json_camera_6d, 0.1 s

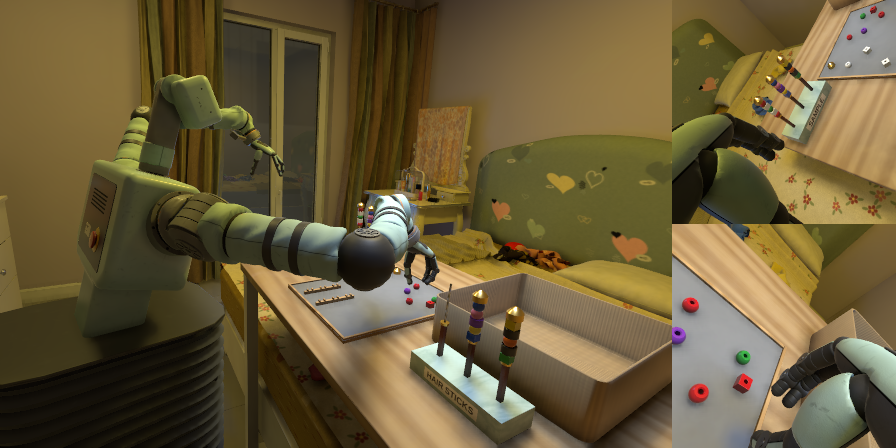R 204 139 891, -5 97 23, 95 -2 32, 31, tips 12 18 104, 18 61 105, 4 61 105. L -244 -179 1258, -5 97 23, -100 -4 -5, 81, tips 13 10 103, 18 -89 104, 3 -90 105. Base. Camera 1209, 5 -97 -23
{"right": {"position": [0.204, 0.139, 0.891], "rotation": [-0.317, -0.234, 0.919, 0.947, -0.023, 0.321], "gripper": 0.031, "thumb": [0.012, 0.018, 0.104], "index": [0.018, 0.061, 0.105], "middle": [0.004, 0.061, 0.105]}, "left": {"position": [-0.244, -0.179, 1.258], "rotation": [0.040, 0.234, -0.971, -0.998, -0.037, -0.050], "gripper": 0.081, "thumb": [0.013, 0.010, 0.103], "index": [0.018, -0.089, 0.104], "middle": [0.003, -0.090, 0.105]}, "base": [0.000, 0.000, 0.000]}

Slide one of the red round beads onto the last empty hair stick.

{"right": {"position": [0.198, 0.160, 0.934], "rotation": [-0.316, -0.237, 0.919, 0.947, -0.028, 0.319], "gripper": 0.031, "thumb": [0.012, 0.017, 0.104], "index": [0.018, 0.061, 0.105], "middle": [0.004, 0.061, 0.105]}, "left": {"position": [-0.244, -0.179, 1.258], "rotation": [0.040, 0.234, -0.971, -0.998, -0.037, -0.050], "gripper": 0.081, "thumb": [0.013, 0.010, 0.103], "index": [0.018, -0.089, 0.104], "middle": [0.003, -0.090, 0.105]}, "base": [0.000, 0.000, 0.000]}
